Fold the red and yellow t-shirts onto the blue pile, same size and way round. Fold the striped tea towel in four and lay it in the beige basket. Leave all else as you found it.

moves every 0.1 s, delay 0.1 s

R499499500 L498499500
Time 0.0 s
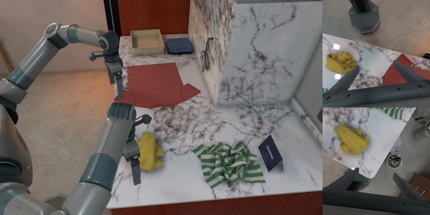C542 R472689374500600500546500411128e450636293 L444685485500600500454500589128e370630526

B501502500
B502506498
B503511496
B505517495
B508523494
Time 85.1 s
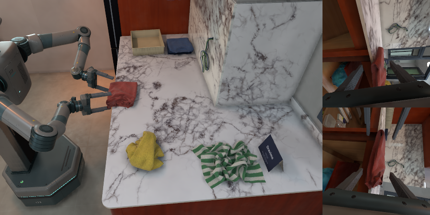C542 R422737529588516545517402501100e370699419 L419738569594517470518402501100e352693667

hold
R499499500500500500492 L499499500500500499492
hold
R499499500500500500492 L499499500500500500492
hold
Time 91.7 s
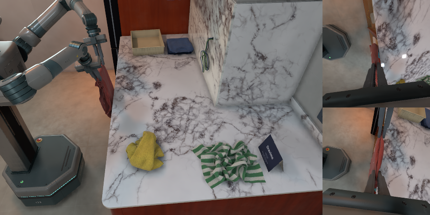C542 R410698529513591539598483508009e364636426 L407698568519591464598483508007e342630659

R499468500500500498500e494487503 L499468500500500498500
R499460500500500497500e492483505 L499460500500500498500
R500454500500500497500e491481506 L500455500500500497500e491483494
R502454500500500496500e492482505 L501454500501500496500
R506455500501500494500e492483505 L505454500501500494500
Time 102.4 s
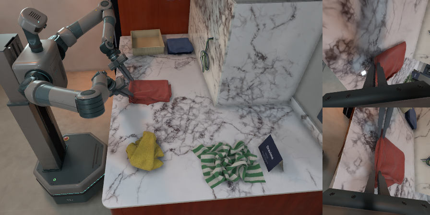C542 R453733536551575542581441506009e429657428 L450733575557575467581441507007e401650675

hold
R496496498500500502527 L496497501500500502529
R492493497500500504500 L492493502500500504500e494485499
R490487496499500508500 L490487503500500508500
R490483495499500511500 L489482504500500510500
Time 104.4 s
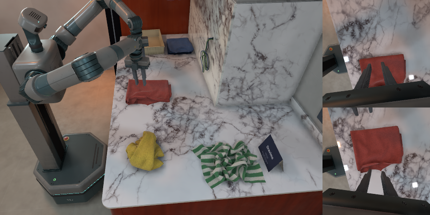C542 R472706529505600504595497468036e427627452 L468706583504600496600496508036e407623647

R514496500496513505500 L513497501504500505500
L507498501
R503498500499503501500
R500499500
hold
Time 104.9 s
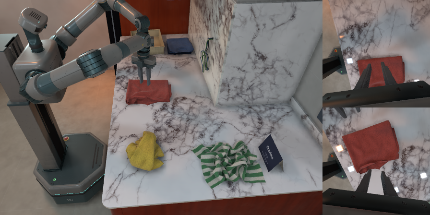C542 R476705529500600500590500457036e429628458 L471705583500600500600500508036e410624642

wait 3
R499499499
R498499498 L498499499 B501501500
R497499497 L498499497 B502502500
R497499496 L497499496 B502503500
R496499495 L496500495 B503504500
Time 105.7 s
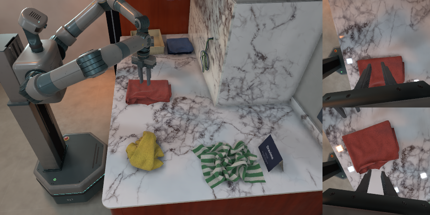C542 R476705529500600500590500457036e429628457 L472705583500600500600500508036e411624642

R495499494 L494499494 B504506500
R494499493 L494499493 B505507500
R493499492 L493499492 B505507500
R492499490 L493499490 B506508500
R492499488e496498492 L492499488 B507509499
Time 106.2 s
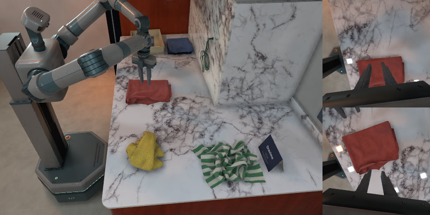C542 R476705529500600500591500457036e430628458 L472705584500600500600500508036e413623645

R491499488 L491499488 B507509499
R491499487 L490499487 B507510500
R490499486 L489499486 B508511500
R489499486 L489498486 B509512499
R489499485 L489499486e501495489 B509512500
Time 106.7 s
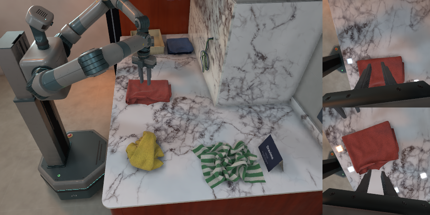C542 R476705529500600500590500457036e431627457 L472705584500600500600500508036e417622648

R489499485 L489499485500499500500 B510513500
R488499484 L488499484 B510513500
R488499484 L488500483 B510513499
R488499483 L488500483 B510513499
R488499483 L487499483 B510514500
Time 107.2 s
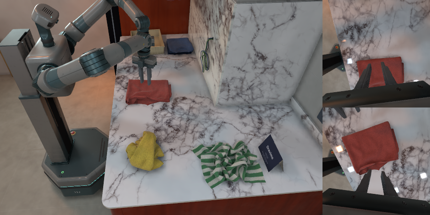C542 R477705529500600500590500457036e432627457 L472705584500600500600500508036e422619651

R488499483e492500485 L487499483 B510514500
R488499484e491499486 L487499483 B510513500
R488499483 L488499483 B510513499
R488499483 L488499483 B510513499
R488499483 L488499484 B509513500
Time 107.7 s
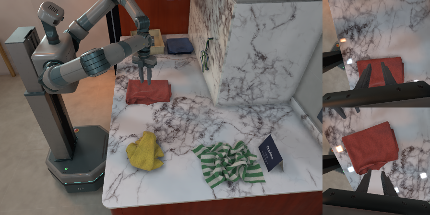C542 R477705529500600500590500457036e432627457 L472705584500600500600500508036e427618654

R488499485 L489499485e501496487 B509512500
R488499485 L489499486 B509512500
R489499486 L489499486 B509511500
R490499487 L489500487 B508511499
R491499488 L490499487 B507510499
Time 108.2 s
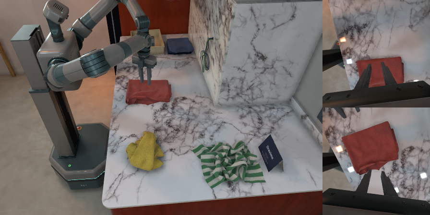C542 R477705529500600500590500457036e432628457 L472705584500600500600500508036e431616656

R491499489 L491499488 B507509500
R491499490500499500500 L492498490 B506508500
R493499491 L493499491 B506508500
R494499492 L493499492 B505507500
R494499493 L494499493 B504505500
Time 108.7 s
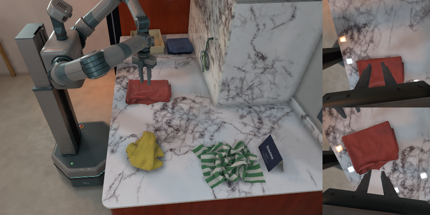C542 R477705529500600501590500457036e432629457 L472705584500600500600500508036e434615657

R495499494 L495499495 B503504500
R495498495 L495499496 B503504500
R497498497 L496499497
hold
R498499500
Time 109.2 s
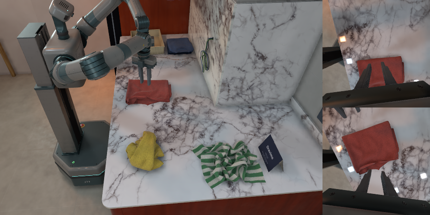C542 R477705529500600501591500458036e431630456 L472705584500600500600500508036e435615658

hold
hold
hold
R495499501500503500504 L506499497500504500496
R490499501500507499500 L514499491500509499500
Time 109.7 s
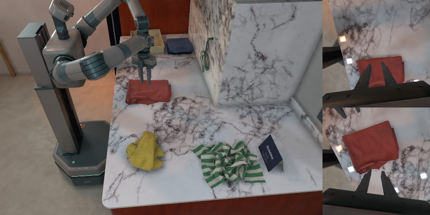C542 R476705529500600501590500457036e431630456 L472705583500600500600500508035e436615657

R484500501500512499500 L525500484500515499500
R480501501500516499500 L533500479501519499500e519521474
R478501501501518499500 L537501477501522499500e520524469
R477502502501519499500 L537501475501523498500e519524467
R478502502501519499500 L535501474500524498500e517525468
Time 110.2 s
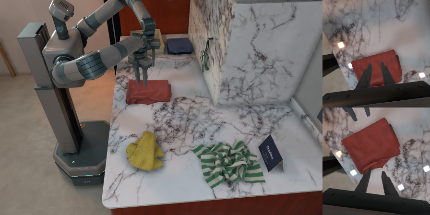C542 R469706529502600501580499440040e427628454 L484705576500600501599500483032e443623647

R479503503500519499500 L533501475500524498500
R481504502500519499500 L530502475500524498500
R482505502500519499500 L526503475500524497500
R484505502501519499500e494494500 L522503474500524497500
R485505503501519499500 L518503475501523497500
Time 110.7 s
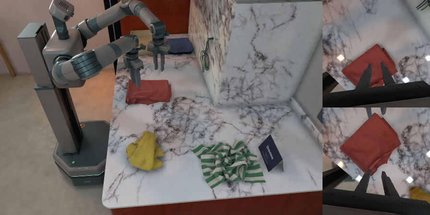C542 R461708529504600500560498420040e424625453 L498706564503600501586498449032e449633634

R487506503501518499500 L513503474501523498500
R489507503501517499500 L509504475501523498500e503516469
R490509503501515499500e504505500 L506508474501524498500e502515470
R491511503501513499500e508511497 L505512474501524498500e500517471
R491514503501512499500e509513498 L503517474501524498500
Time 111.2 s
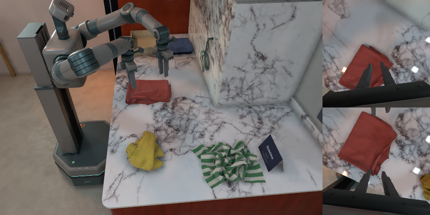C542 R457711530506600501537498407040e423625452 L504709553505600501563498422032e450640621

R492517503501512499500 L503521474501523498500
R493520504501512499500 L503525475502523497500
R493521504501512499500 L502529475502523497500
R494523504501511499500 L502532475502524498500
R495524504501511499500e512513502 L502533476501523498500
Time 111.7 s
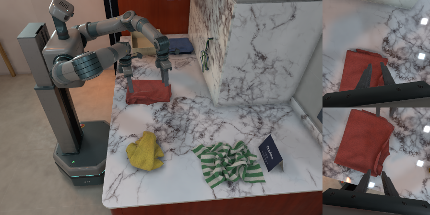C542 R454719531508600501520499402040e427628453 L505719541508600502532499405032e451650610

R496521503501509499500e512516500 L501529480501520498500
R498516503501508499500e512518500 L500522485501515498500
R498509503 L500512492500509499500
hold
L499501500
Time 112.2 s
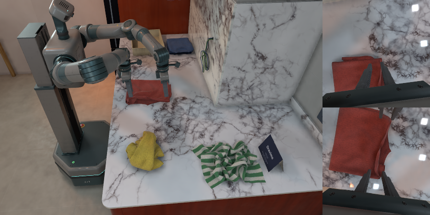C542 R453727532509600501508500400040e431633453 L506730534510600501509500400032e451657604

R499499501
hold
hold
R499505501 L498505502
R499512501 L498511503
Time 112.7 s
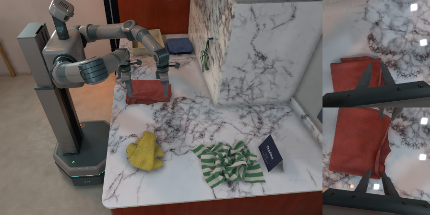C542 R453727532509600501508500400040e431633453 L506730534510599501508500400032e451657604

R499517501 L499516503e501507498
R499518501 L499517503e502509498
R499518500 L498517503
R498517500 L498516503
R499512501 L499511502
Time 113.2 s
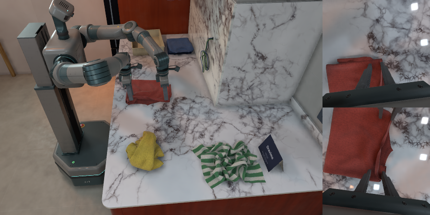C542 R453735532509600501508500400040e434637454 L506737535510599501508500400032e452660605

hold
L498502501
hold
hold
hold
L499502501500500500500
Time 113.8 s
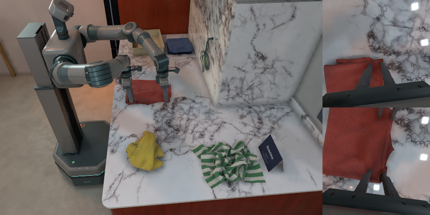C542 R453737532509600501508500400040e435638454 L506739535510599501508500400032e453661605

R499499501500500500494 L499502501500500500494
hold
R499500501500500500494 L498502501500500500494
hold
R499500500499500500494 L498502500500500500494
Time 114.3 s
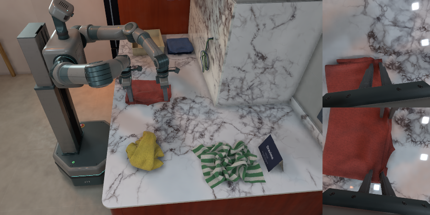C542 R453737532509600501508500400028e435638454 L506739535510599501508500400021e452661605

hold
R499499501499500500494 L499502500499500500494
R500499501500500500500
R500499501500500500494 L499502500499500500496
hold
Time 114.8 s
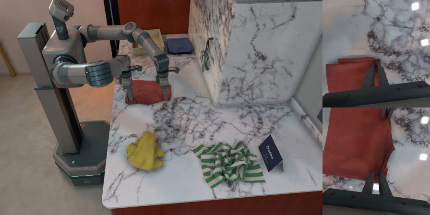C542 R453737532508600501508500400011e435638454 L506739535510600501508500400007e453661605

R499500500500500500497 L498502500500500500497
hold
R499500501500500500497
hold
hold
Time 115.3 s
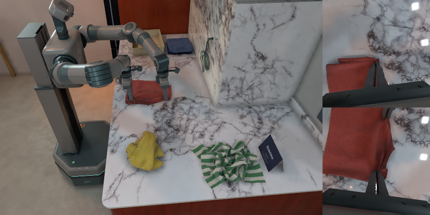C542 R453737532508600501508500400005e435638454 L506739535510599501509500400005e452661605

L499502501
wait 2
R499491501 L498494502499501499500
R499482503499500499500 L498484503498501499500
R499469506498500499500 L498471506497500499500
R498461510497500499500e493473512 L498460510496500500500e500477517
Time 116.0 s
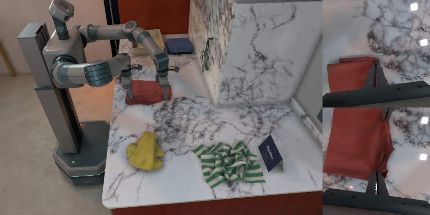C542 R453732532509600500508499400005e434635455 L506735535511599499508498400004e453658608

R497456513497500499500 L498455514495500500500e499473522
R497456517497500499500 L498455517495500500500
R497459522497500499500 L498457522495500499500
R497461527497499499500 L497460526495500499500
R497464531497499498500 L497463531495500500500
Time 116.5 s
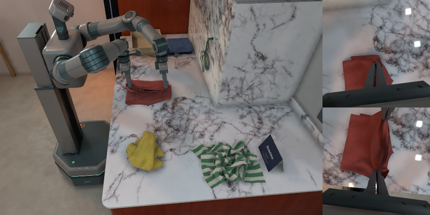C542 R452715540511599496508495400005e431622464 L506717543512599492508491401004e453646621

R496466535497500498500 L496465534495500500500e499480541
R496469537497500499500 L496468537496499500500e498483543
R496472540497500499500 L496471539496500500500e496483544
R496475542497500499500 L496475541496500500500
R496479541e503479545 L496478540496500500490
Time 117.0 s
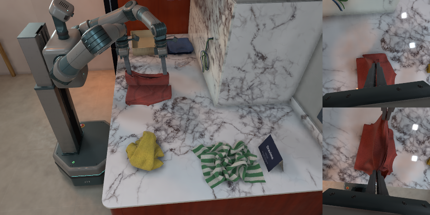C542 R451702556513599491508490401005e433610482 L505703558513598486508485402004e451637641

R496486530499500499500e502486532 L497485529
L498492516
L498498504500500500500
hold
hold
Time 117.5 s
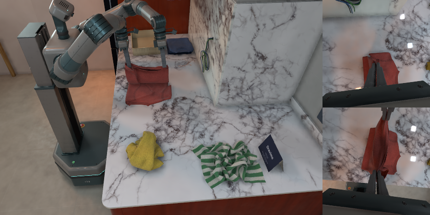C542 R450698563514599490508489401005e433606490 L504700565513598483508482402004e450635649

L499499501
hold
R499499501
hold
hold
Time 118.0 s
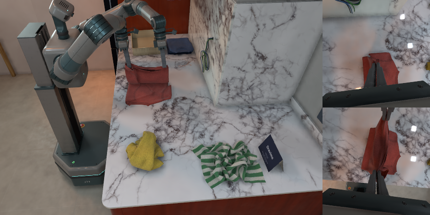C542 R450698563514599490508489401005e433606490 L504700566513598483508482402004e450635649

hold
hold
Re510511498
Re517519495
Re522526493
Re524529494
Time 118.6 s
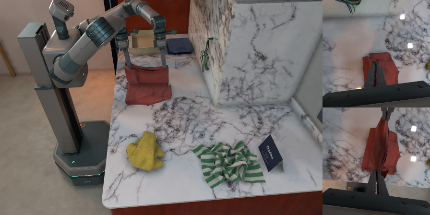C542 R450698563514599490508489401005e437610488 L504700566513598483508482402004e450635649

Re524530495
R498497509499500500500e525527505 L498496509499500500500
R497493523498500499500e521514524 L497492523497500500500
R496491537 L497489537496500499500
R495490546497499498500 L496488546496500499500
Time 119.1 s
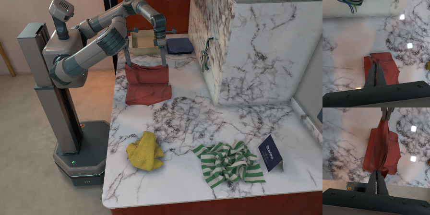C542 R450697569514598489508487401005e445618493 L504698571513597481508480402004e449635656

R495492549497499498500 L495490548496500500500e490502548
R495494548 L495494547496500500500e489504547
R495498547498500499500 L496498546496500500500e488507547
R495501546498500499500 L496501546496500500500e488511547
R495504547498500499500 L496504546496500500500e487513546
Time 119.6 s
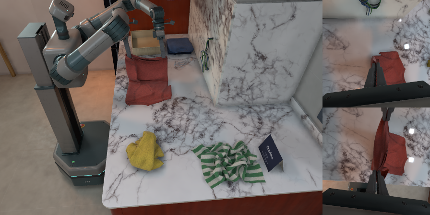C542 R448695589516597484508483402005e447614517 L502696592514596475508474404004e443636678

R495507546498500498500 L496506546496500500500e486514545
R495509546498500498500 L496508545496500499500
R496512544498500498500 L496511544496500499500
R496515543498499498500 L496515543496500499500
R496519542498499498500 L496519542496500500500e484522538
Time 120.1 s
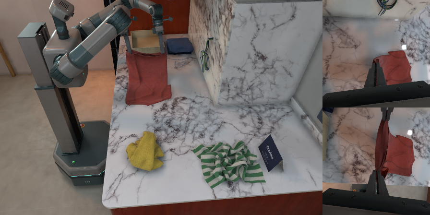C542 R447699609518596480508479403005e446616540 L501701611516594469508468406004e436643697

R496523540498499499500 L496522539496500500500e483523536
R495526538498500499500 L496525537496500500500e483525534
R496529535498500498500 L497528535496500500500e483526532
R496532533498500498500 L498531533496500499500
R497535529498499498500 L497535529495499499500
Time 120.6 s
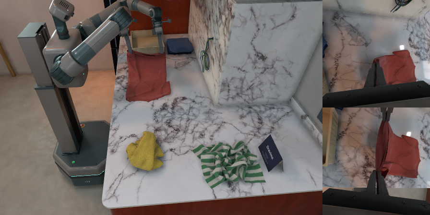C542 R445711626520595476508474404005e444623561 L500712628516592463507462408004e428653712

R497538524498499498500e496524537 L497537524495499499500
R498540519498499498500e501530532 L498539519495500499500
R498542515497500498500e508541527 L498542514495500499500
R498540510e515549520 L498540510496500499500
R498534506498500499500e516549514 L499535506496500499500
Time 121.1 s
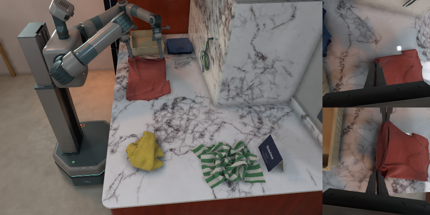C542 R444729635522594472508470405005e446638574 L499729636517588457507455411004e423666721

R499523503e512537508 L499523504
R498512501e506522506 L499512501
Re502509503
hold
hold
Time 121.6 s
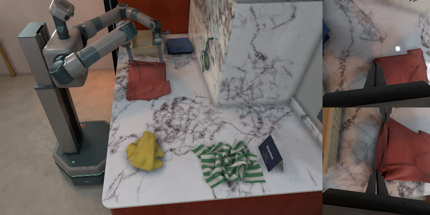C542 R444735636523593472508469405005e449647576 L499736638518587455507453412004e422670722

L499499499
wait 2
R499499498 L499498498
hold
R500499498
L499499498
hold
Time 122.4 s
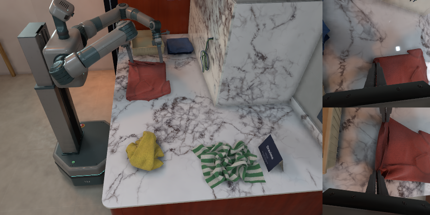C542 R444735636523593472508469405005e449647576 L499736637518587455507453412004e422670722

hold
hold
R499500497502500501517 L499500497504500501518
R499500495505500502500 L499501495508500502500
R499501494509501504500 L500501494514501503500
R499501494512501506500 L500502495518501504500e525478471
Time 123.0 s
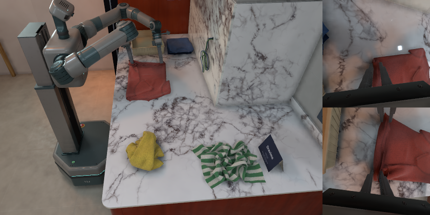C542 R444735635521595476508474404022e451647572 L499736637516591461507460409022e425667719

R499502498513501506500 L500502499520501504500e524477470
R499502503512501505500 L499502504519500503500
R498502512511501504500 L498501512517500502500
R497502518511501504500 L497501519515500502500
R497502522510500503500 L497500524514500502500e506489489
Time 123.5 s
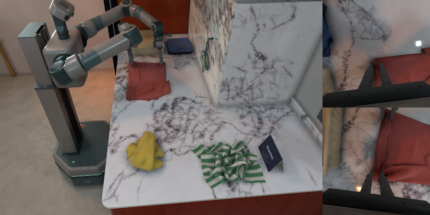C542 R444736637513599493508492401022e457650563 L499737639511598486508485401022e433659709

R498501522510500503500 L497501524513500502500e504489491
R498500523508500502500 L498500524510500501500
R498500523507500501500 L498500525507500501500
R497500523505500500500 L497499525506500501500
R497500523505500500500 L497499525505500501500
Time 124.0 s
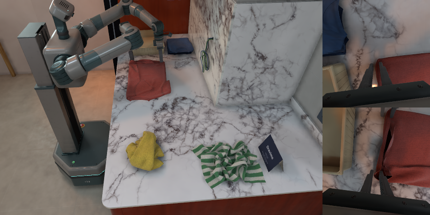C542 R443737648510599504508503400022e458653564 L498738650508600500508499400022e432656709

R497500518505500500500 L497499520505500500500
R498498513504500500500 L498498515504500500500
R499492507 L498492508
R499484503 L499482504500500500500
R499470500499500500500 L499468502498500500500e493486502
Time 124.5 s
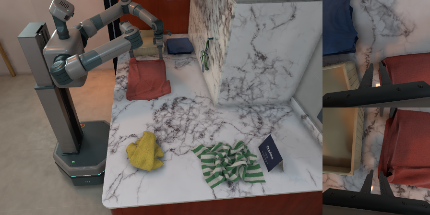C542 R443735653510599508508508401022e457654567 L497736657508600505508504400022e430655711

R499460499498500500500 L499458501497500500500
R498458499498500500500 L499457499497500500500
R498465498e493481501 L498463499498500500500
R499478499 L499476499
R500489499
